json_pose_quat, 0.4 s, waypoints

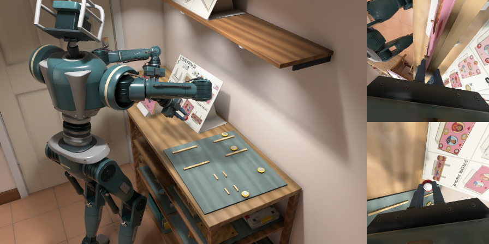R 401 -278 910, 51 -38 -77, 84 0 55, 21. L 495 -26 950, -50 -29 -82, 81 -49 -32, 12. Base. Camera -863 -1101 1879, 70 45 -55, 54 -84 -1
{"right": {"position": [0.401, -0.278, 0.910], "rotation": [0.332, 0.702, 0.626, 0.067], "gripper": 0.021}, "left": {"position": [0.495, -0.026, 0.950], "rotation": [0.009, -0.811, -0.503, 0.300], "gripper": 0.012}, "base": [0.000, 0.000, 0.000]}

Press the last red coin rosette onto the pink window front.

{"right": {"position": [0.388, -0.172, 0.907], "rotation": [0.416, 0.652, 0.630, 0.069], "gripper": 0.000}, "left": {"position": [0.494, -0.026, 0.942], "rotation": [0.010, -0.811, -0.503, 0.300], "gripper": 0.000}}
